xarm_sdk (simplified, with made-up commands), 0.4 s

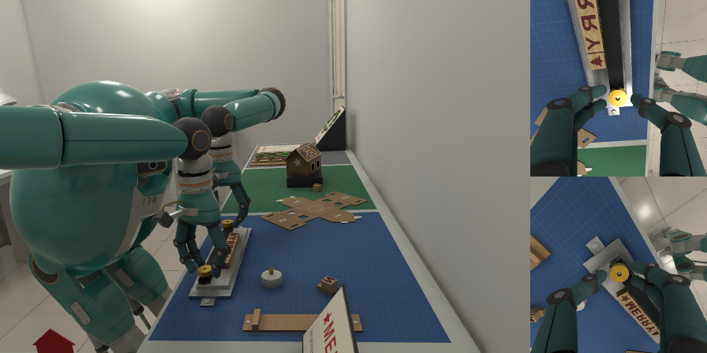R 403 -288 47, 0 1 -100, -93 38 0, 33, tips 0 -25 146, 12 24 147, -12 25 147. L 362 -68 48, 0 0 -100, -100 -3 0, 33, tips 0 25 146, 12 -24 147, -12 -25 147. Base. Camera 691 -855 379, -27 93 -26, 96 26 -6
right.set_servo_cartesian([403.1, -287.8, 47.4, 180.0, 0.4, -112.2])
right.set_gripper_position(221)
right.move_thumb(0.0, -25.5, 145.9)
right.move_index(11.5, 24.3, 146.7)
right.move_middle(-11.5, 24.5, 146.6)
left.set_servo_cartesian([362.2, -68.2, 48.2, -180.0, 0.1, -88.2])
left.set_gripper_position(222)
left.move_thumb(0.0, 25.5, 145.5)
left.move_index(11.5, -24.5, 146.7)
left.move_middle(-11.5, -24.5, 146.7)
base.move(0.0, 0.0, 0.0)

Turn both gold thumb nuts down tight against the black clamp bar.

right.set_servo_cartesian([402.1, -287.5, 48.3, 180.1, 0.1, -60.4])
right.set_gripper_position(220)
right.move_thumb(0.0, -25.3, 145.9)
right.move_index(11.5, 24.5, 146.6)
right.move_middle(-11.5, 24.0, 146.5)
left.set_servo_cartesian([363.0, -69.3, 48.2, -179.6, -0.2, -32.8])
left.move_thumb(0.0, 26.0, 145.5)
left.move_index(11.5, -23.9, 146.6)
left.move_middle(-11.5, -23.8, 146.6)
